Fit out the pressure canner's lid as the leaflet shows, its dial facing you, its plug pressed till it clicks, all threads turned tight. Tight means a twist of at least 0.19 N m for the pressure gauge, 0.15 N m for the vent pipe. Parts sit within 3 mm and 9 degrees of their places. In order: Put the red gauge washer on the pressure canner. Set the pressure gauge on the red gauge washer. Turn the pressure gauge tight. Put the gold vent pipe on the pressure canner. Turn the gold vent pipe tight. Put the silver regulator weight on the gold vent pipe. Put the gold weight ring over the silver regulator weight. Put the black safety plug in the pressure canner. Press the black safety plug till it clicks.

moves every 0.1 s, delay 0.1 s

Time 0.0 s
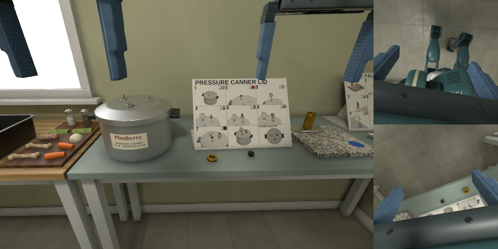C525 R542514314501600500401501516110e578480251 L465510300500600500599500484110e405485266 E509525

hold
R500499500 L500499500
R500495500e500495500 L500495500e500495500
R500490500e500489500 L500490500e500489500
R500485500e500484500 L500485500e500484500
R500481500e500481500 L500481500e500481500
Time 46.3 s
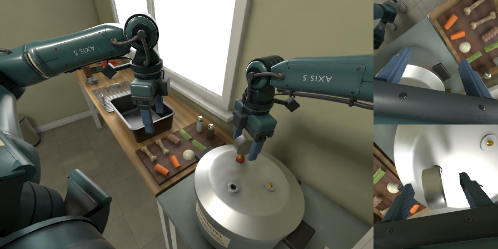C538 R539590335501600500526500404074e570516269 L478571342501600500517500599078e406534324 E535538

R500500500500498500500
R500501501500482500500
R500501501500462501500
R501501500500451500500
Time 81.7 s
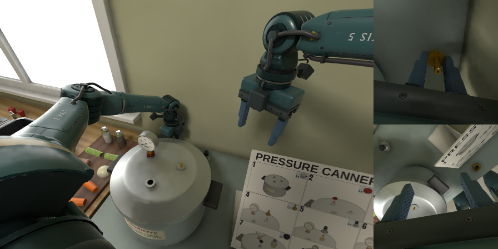C538 R542571324501600500561500421075e580506260 L486635392505600507554491584026e433553338 E535538

R512499460 L501447499500498500500
R511499463 L501447495499494500500
R509500468500500500500 L502447490498487499500
R506500477 L503453481498477499500
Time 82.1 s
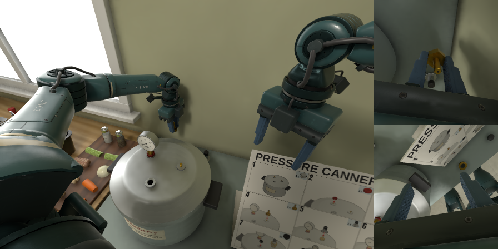C538 R546571310500600500561500421075e589502251 L486615390505600507548491587026e429547337 E535538

R505500485 L505458474498469499500
R503500492 L506467470498464498500e489485495
L506477467497461498500
L506485465497459498500
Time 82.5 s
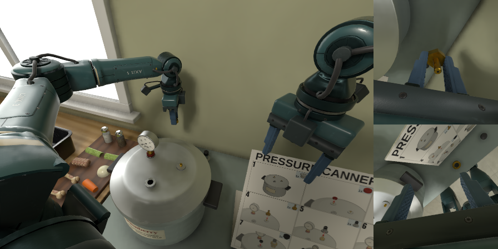C538 R548571304500600500561500421075e593500246 L488598378504600506502494600026e423540335 E535538

R499500501 L506491466498459498500
L506493466498459498500
L506493466497458498500
L506493466497458499500
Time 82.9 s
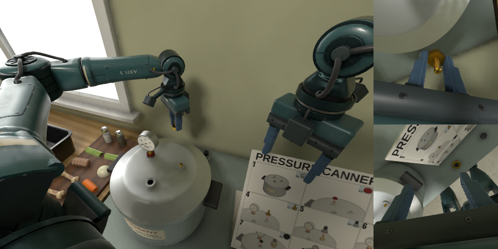C538 R548571304500600500561500421075e593500246 L491593363503600505444498582026e419538333 E535538

L506494466498459499500
L506494466498459499500e499495499
L506494466498459499500e502493500
L507494466498459499500
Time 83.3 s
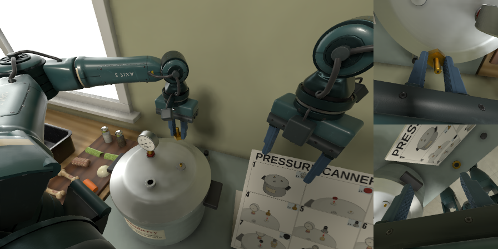C538 R548571304500600500561500421075e593500246 L493591348502600503406501534026e418537332 E535538

L506495466498459500500
L506496466498458500500
L506498468498460500500
L505505471499466500500
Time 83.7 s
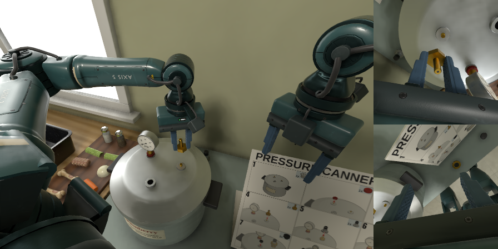C538 R548570304500600500561500421075e593500246 L495589333501600501404501473026e419535333 E535538

L504514478499474500500
L502518488499485500500e504502502
L501517497
L500510500
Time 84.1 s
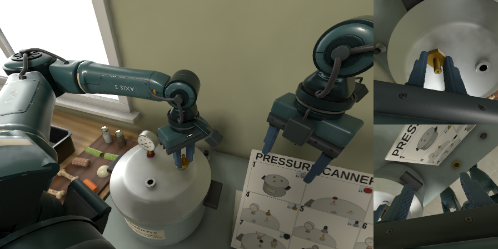C538 R548570304500600500561500421075e593500246 L497595325500600500417500444026e422536334 E535538

hold
hold
L500500500
L500500501
L499500502499500501500
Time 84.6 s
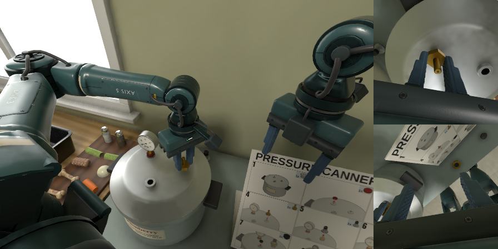C538 R548571304500600500561500421075e593500246 L497597325500600500417500444026e422537335 E535538

L497499503498500502500
L497499504497500502500
L497499505497500502500
L497500504497500502500
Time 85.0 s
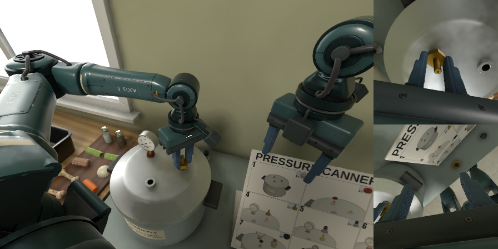C538 R548571304500600500561500421075e593500246 L496596327497600497417496444026e422537335 E535538

L497500504498500502500
L497502503499500502500
L498504501499500501500
L499505501
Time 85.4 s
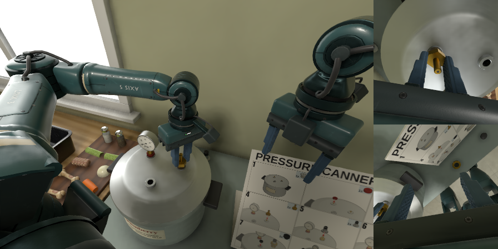C538 R548571304500600500561500421075e593500246 L494597328495600494417492445026e422537335 E535538

L500505501
L500503500
hold
hold
L500501500500523500500
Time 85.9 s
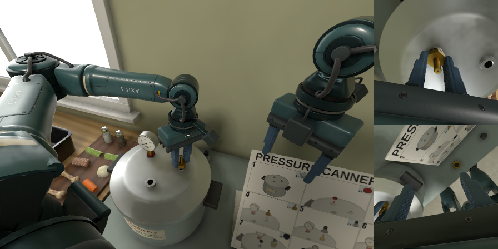C538 R548571304500600500561500421075e593500246 L494598328495600494417492445026e422538335 E535538

L501501500500546501500
L501501500500555501500e506498503
L501501500500555500500
L501501500500555500500
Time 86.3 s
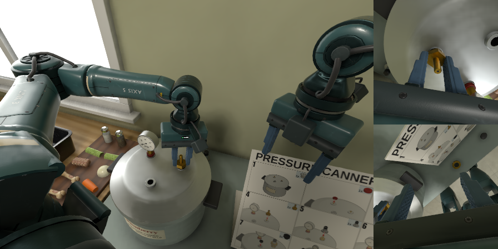C538 R548571304500600500561500421075e593500246 L495598328492600498401492506026e424538336 E535538

L501501500500555501500
L501501500500555501500e500497500
L501501500500555501500
L501501500500556501500
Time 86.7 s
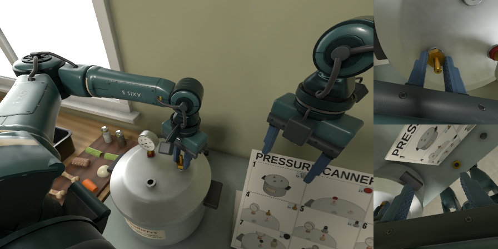C538 R548570304500600500561500421075e593500246 L495598328493600504430492570026e424537336 E535538

L501501499500555500500
L501501499500555500500
L500501499500555500500e491498495
Re500499499 L500501499500556500500
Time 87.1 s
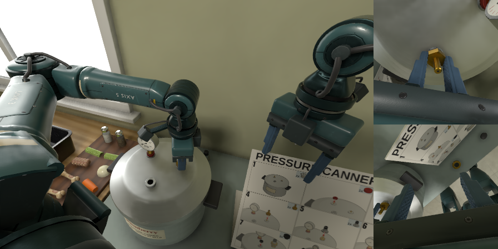C538 R548570304500600500561500421075e593500246 L495598328499600508515492599026e421537334 E535538

L500501499500555500500
R500500500 L500501499500556500500
L500501499500555501500
L499501500500555501500
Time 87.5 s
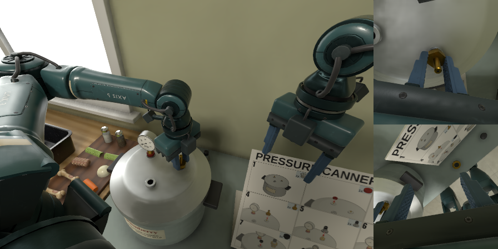C538 R548570304500600500561500421075e593500246 L495598328505600507577492563026e417537332 E535538

L499501500500555500500
L499501500500555500500
L499502500500555501500
L499502500500555501500e502499501
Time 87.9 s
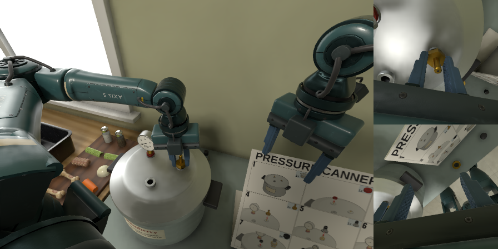C538 R548570304500600500561500421075e593500246 L495598328509600500596492475026e415539331 E535538

L499502500500551501500
L499502500500533500500
hold
hold
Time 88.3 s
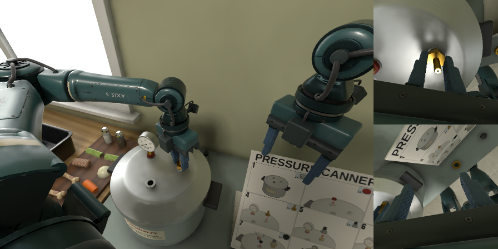C538 R548571304500600500561500421075e593500246 L494599328508600496567492426026e415540331 E535538

hold
L500500500500500500500
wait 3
L500500500500500500511
hold
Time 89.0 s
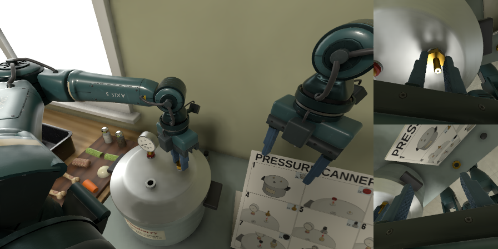C538 R548571304500600500561500421075e593500246 L495599328507600496565492425026e415540331 E535538

hold
hold
L500500500499491501500
L500501500498471502500
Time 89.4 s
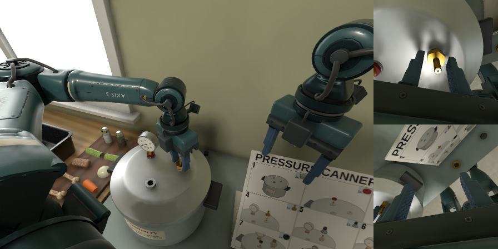C538 R548571304500600500561500421075e593500246 L495599328507600496567492426037e415540331 E535538

L500501500497454502500
L500501500497447502500
L499500501497446503500e500497500
L500500500497447503500
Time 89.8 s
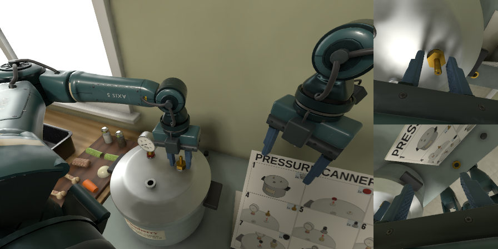C538 R548571304500600500561500421075e593500246 L494600328506600496598493484037e416540331 E535538

L501500500498447502500
L500500500498447502500
L499500500498447502500
L500500500498447502500e501497501
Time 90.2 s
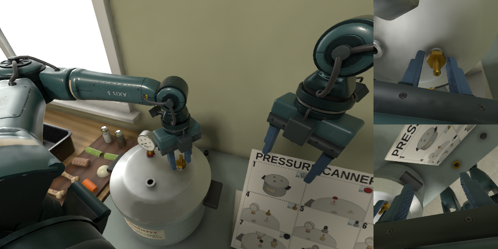C538 R548570304500600500561500421075e593499246 L494599328505600497580498560037e416539332 E535538

L501500500498446502500
L501500501498447502500
L500501500498447501500
L500500500499447501500
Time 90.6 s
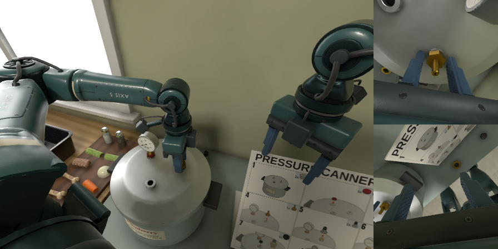C538 R548571304500600500561500421075e593500246 L495600328504600497512502599037e417539332 E535538

L500500500499447502500e501496501
L500500500498446502500
L500499500499447501500
L500500500499447501500
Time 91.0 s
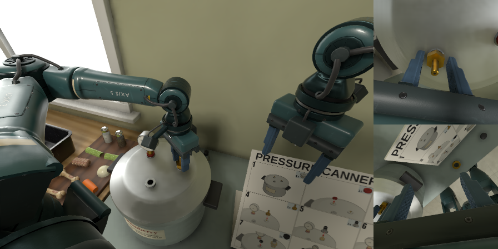C538 R548571304500600500561500421075e593500246 L494599328503600498437503577037e418538333 E535538

L500500500499447501500
L500500500499447501500e503498501
L500500500500447501500
L500501500500447501500
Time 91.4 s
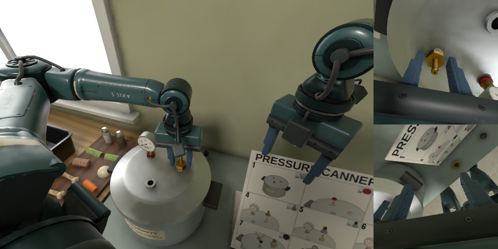C538 R548572304500600500561500421075e593500246 L495600328502600499400502508037e418540333 E535538

L500501500500447501500
L500500501500447501500e502497501
L500499500500447501500
L500499500500446500500
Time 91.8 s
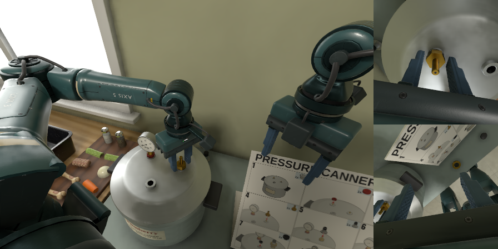C538 R548571304500600500561500421075e593500246 L495600328500600500432500427037e419538333 E535538

L500500500500455500500
L500501500500475500500
hold
hold
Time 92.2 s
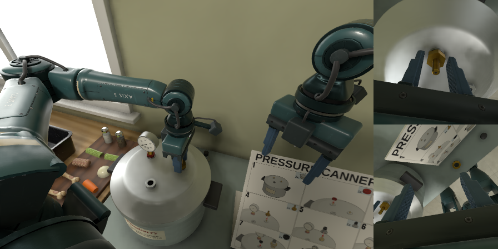C538 R548571304500600500561500421075e593500246 L495600328500600500468500405037e420539333 E535538

L500499500500500500483
hold
L500500500
hold
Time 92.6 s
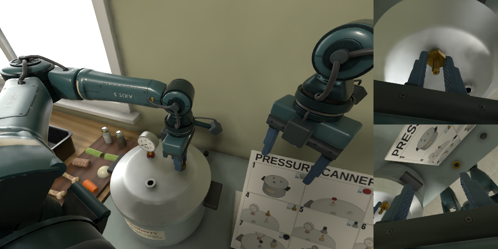C538 R548571304500600500561500421075e593500246 L495600328500600500468500405026e420539333 E535538

hold
L500500500500501500492
L500500500500509500500
L500500500500529500500e502498500
L500500500500546500500
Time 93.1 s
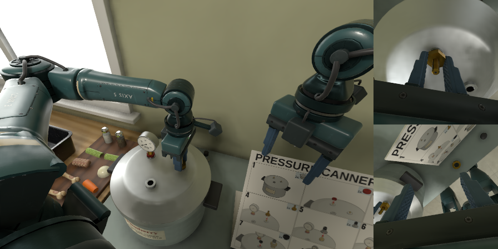C538 R548571304500600500561500421075e593500246 L495600328500600500458500409025e420539333 E535538

L500501500500552501500
L500501500500553501500
L500501500500554501500e499497500
L500501500500553501500
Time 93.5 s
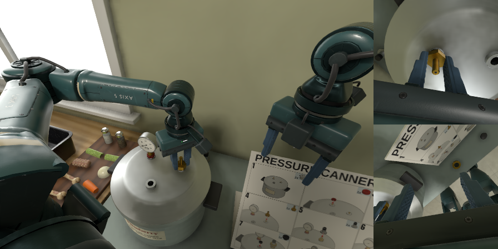C538 R548572304500600500561500421075e593500246 L495600328500600500403500476025e420539334 E535538

L500501500500553501500
L500501500500554501500
L500501500500553501500
L499501500500554501500e501499500
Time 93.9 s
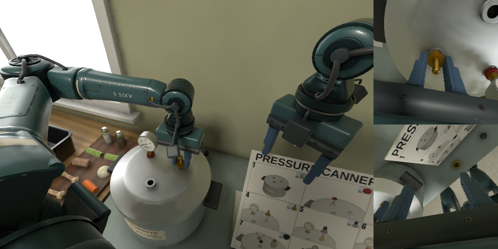C538 R548571304500600500561500421075e593500246 L495599328500600500415500552025e419539333 E535538

L499501500500554501500
L499501500500553501500
L499501500500553501500
L499501500500553501500e500497500
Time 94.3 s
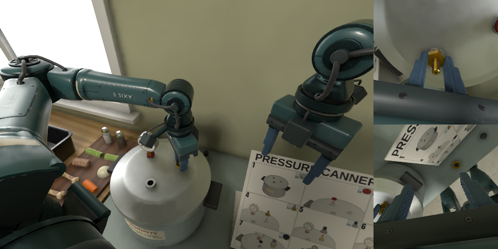C538 R548571304500600500561500421075e593500246 L495600328501600500469500595025e419539333 E535538

L499501500501553501500
L499501500501554501500
L499501500501553501500
L499501501500554501500
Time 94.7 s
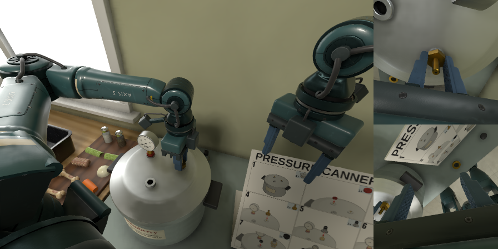C538 R548571304500600500561500421075e593500246 L495599328501600500556500583025e419538333 E535538

L499501501500553501500e502499501
L499501501501553501500
L499501501501553501500
L499501501500553501500
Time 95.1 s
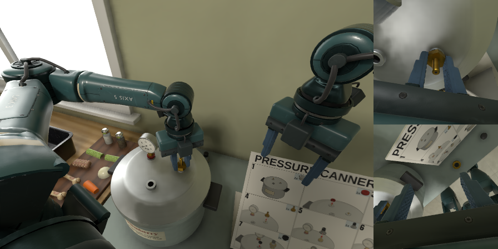C538 R548573304500600500561500421075e593500247 L495601328500600500598500517025e419540334 E535538

L499501501500554501500
L500501501500554501500e501497500
L500501501500553501500
L500501501501545501500
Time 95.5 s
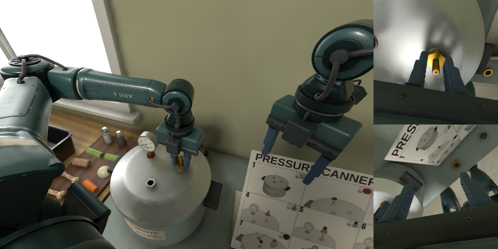C538 R548571304500600500561500421075e593499246 L495599328500600499586499449025e420537334 E535538

L500501501501525500500
hold
hold
L500501501500500500512
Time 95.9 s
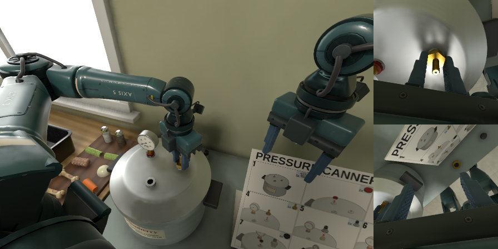C538 R548570304500600500561500421075e593499246 L495599328500600500566500424025e419538333 E535538

hold
L500500500
hold
L500499500501498500500
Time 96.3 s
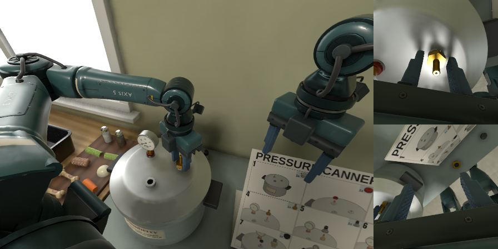C538 R548570304500600500561500421075e593499246 L494599328500600499565499424037e419538333 E535538

L500500500500481500500
L500500500500461500500
L500500500500450500500
L501500500500447500500e499497500
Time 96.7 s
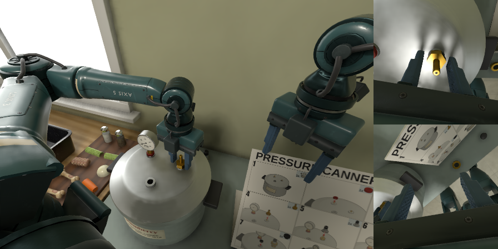C538 R548570304500600500561500421075e593499246 L494599328500600500593500464037e419538333 E535538

L500500500500446500500
L500500500500446500500
L500500500500447499500
L500500500500447499500
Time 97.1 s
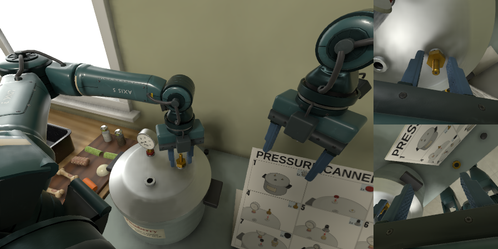C538 R548569304500600500561500421075e593499245 L495598328500600500590500543037e419537333 E535538

L500500500500447500500e499497500
L500500500500447500500
L501500500500446500500
L500501500500447500500
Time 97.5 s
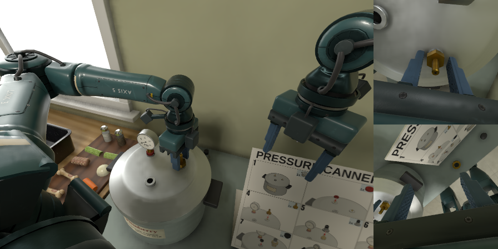C538 R548569304500600500561500421075e593499246 L495598328500600500541500591037e419536333 E535538

L500500500500447500500
L500499500501446499500e499499500
L500500500501447499500
L500501500500447500500
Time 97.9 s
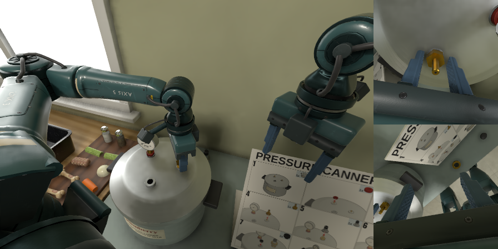C538 R548571304500600500561500421075e593500246 L495599328500600501454500589037e419539333 E535538

L500501500499446500500e501498500
L500499500500447500500
L500499500500447500500
L500500500500446500500
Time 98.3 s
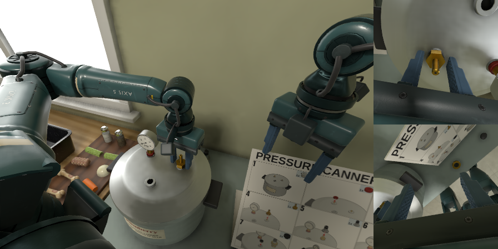C538 R548570304500600500561500421075e593499246 L495598328500600500407500538037e420537333 E535538

L500501500500446500500e499497500
L500500500501447500500
L500499500501447500500
L500500500500446499500
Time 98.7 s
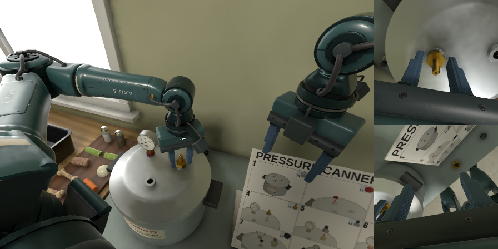C538 R548570304500600500561500421075e593499246 L495598328500600500409500459037e420536333 E535538

L500501500500446499500
L500500500500449500500e499497500
L500500500500465500500
L500500500500486500500
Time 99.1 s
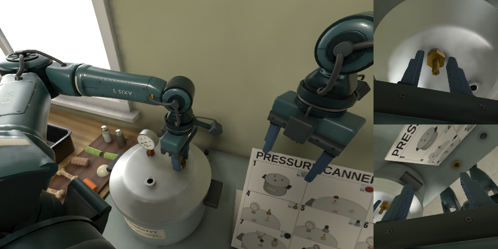C538 R548569304500600500561500421075e593499246 L495598328500600500462500407037e420536333 E535538

hold
L500500500500500500483
hold
hold
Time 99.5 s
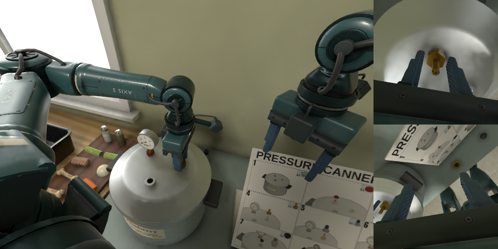C538 R548569304500600500561500421075e593499246 L495598328500600500468500405032e420536333 E535538

hold
L500500500500502500500
L500500500500518500500
L500500500500539500492
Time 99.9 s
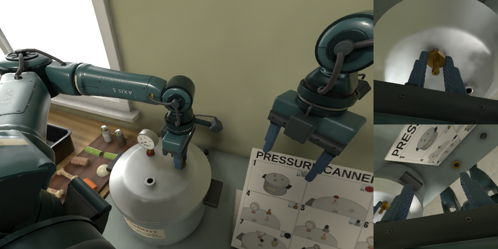C538 R548569304500600500561500421075e593499246 L495598328500600500458500409026e420536333 E535538

L500500500500551500500
L500500500500553501500
L500500500500553501500e501498501
L500500500500554501500
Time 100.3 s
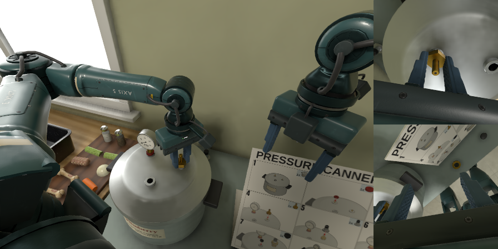C538 R548569304500600500561500421075e593499246 L495598328500600500410500456025e420537333 E535538

L500500500500554501500
L500500500500553501500
L500500500500553501500
L500500500500554501500e499497500
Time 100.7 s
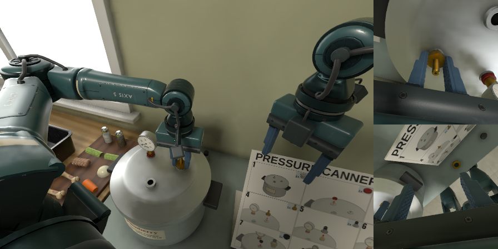C538 R548571304500600500561500421075e593500246 L495600328500600500410500544025e419539333 E535538

L500500500500554501500
L500500500500554501500
L500500500500553501500
L500500500500553501500
